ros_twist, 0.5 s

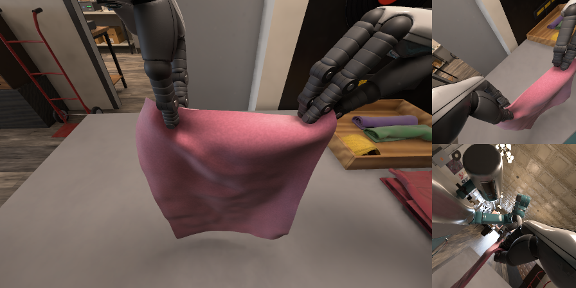R 347 -109 1184, -10 64 -76, -11 76 64, 0, tips 17 40 126, 22 51 126, 7 48 125. L 350 48 1183, -24 -7 -97, -97 3 24, 0, tips 14 -37 126, 21 -52 126, 3 -49 126. Base. Head 0 43. Camera 185 0 1285, 73 0 -68, 0 -100 0

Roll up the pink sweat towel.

right_twist: {linear: {x: -0.002, y: 0.004, z: -0.025}, angular: {x: -0.01, y: 0.00, z: 0.00}}
right_gripper: {position: 0.000}
right_thumb: {thumb_x: 0.000, thumb_y: 0.000, thumb_z: 0.000}
right_index: {index_x: 0.000, index_y: 0.000, index_z: 0.000}
right_middle: {middle_x: 0.000, middle_y: 0.000, middle_z: 0.000}
left_twist: {linear: {x: -0.003, y: -0.001, z: -0.022}, angular: {x: 0.02, y: 0.01, z: 0.00}}
left_gripper: {position: 0.000}
left_thumb: {thumb_x: 0.000, thumb_y: 0.000, thumb_z: 0.000}
left_index: {index_x: 0.000, index_y: 0.000, index_z: 0.000}
left_middle: {middle_x: 0.000, middle_y: 0.000, middle_z: 0.000}
cmd_vel: {linear: {x: 0.000, y: 0.000}, angular: {z: 0.000}}
head: {pan: 0.00, tilt: 0.00}
